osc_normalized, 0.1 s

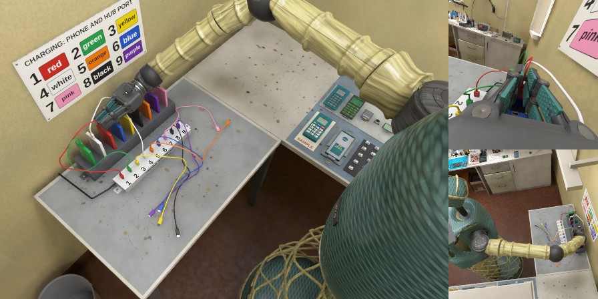R 915 -186 186, 32 93 -17, 94 -33 1, 11. Camera 382 350 1117, 11 -52 -84, -94 -32 7

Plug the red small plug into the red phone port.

[0.001, 0.000, -0.005, 0.000, 0.000, 0.000, 0.97]
